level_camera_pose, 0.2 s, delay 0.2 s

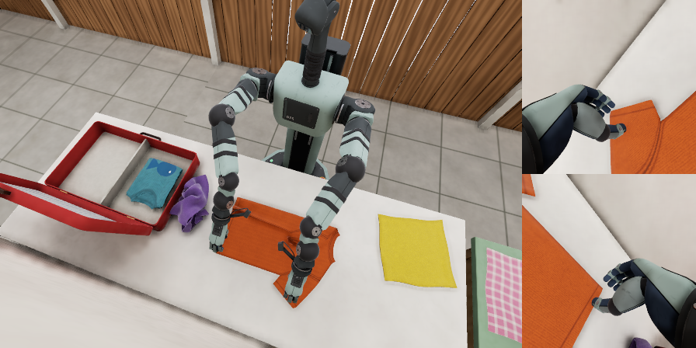R -145 1025 274, 1 100 0, -32 0 -95, 33, tips 13 17 104, 18 62 105, 3 62 105, -10 62 102. L 98 1024 116, 0 100 0, 32 0 95, 32, tips 13 -17 104, 18 -62 105, 3 -62 105, -11 -62 102. Base. Camera 1082, 0 87 48, 100 0 0
R464756319501600500468500405033t500500500i500500500m500500500r500500500 L524756279500600500532500595032t500500500i500500500m500500500r500500500 B500500500

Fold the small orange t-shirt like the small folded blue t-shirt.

R465765317501600500469500405033m499501500 L525765276500600500531500595032i500499500
